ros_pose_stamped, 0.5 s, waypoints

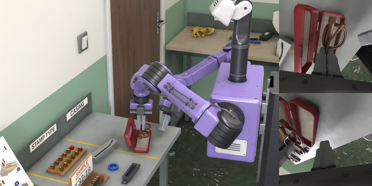R 370 -187 58, 19 59 -79, -70 -48 -53, 0. L 449 -127 89, 0 0 -100, -99 -17 0, 6. Base. Camera -28 1593 1074, 25 -87 -42, -96 -27 -1
right_pose: {position: {x: 0.3701, y: -0.1870, z: 0.0581}, orientation: {x: -0.860, y: 0.391, z: 0.035, w: 0.325}}
right_gripper: {position: 0.0000}
left_pose: {position: {x: 0.4493, y: -0.1269, z: 0.0890}, orientation: {x: -0.764, y: 0.645, z: -0.001, w: 0.002}}
left_gripper: {position: 0.0061}
base: {forward: 0.0000, left: 0.0000, turn_left: 0.000}

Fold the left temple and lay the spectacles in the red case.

right_pose: {position: {x: 0.3703, y: -0.1870, z: 0.0605}, orientation: {x: -0.903, y: 0.200, z: -0.056, w: 0.377}}
right_gripper: {position: 0.0001}
left_pose: {position: {x: 0.4567, y: -0.1248, z: 0.0323}, orientation: {x: -0.764, y: 0.645, z: -0.003, w: 0.002}}
left_gripper: {position: 0.0054}
base: {forward: -0.0001, left: 0.0000, turn_left: 0.000}
